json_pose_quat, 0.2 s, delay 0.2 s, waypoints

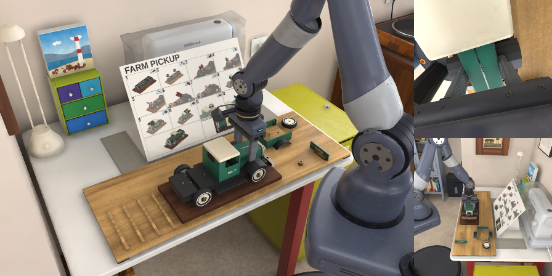R 392 -106 108, 0 0 -100, 81 -59 0, 54. Camera 149 732 822, 31 -73 -61, -92 -39 0
{"arm": {"position": [0.392, -0.106, 0.108], "rotation": [0.000, -0.890, -0.455, 0.000], "gripper": 0.054}}

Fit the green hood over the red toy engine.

{"arm": {"position": [0.392, -0.106, 0.109], "rotation": [0.001, -0.891, -0.455, -0.001], "gripper": 0.060}}
